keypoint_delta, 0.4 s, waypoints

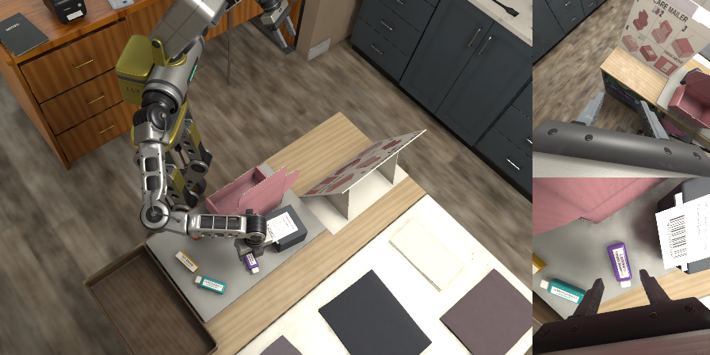R 84 1458 556, 0 100 0, 91 0 41, 63. L 179 1151 1230, 51 82 -27, -46 0 -89, 60. Base. Camera 1546, 8 86 50, 100 -9 0

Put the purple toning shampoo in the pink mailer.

R500554501502499499501499500 L500500500
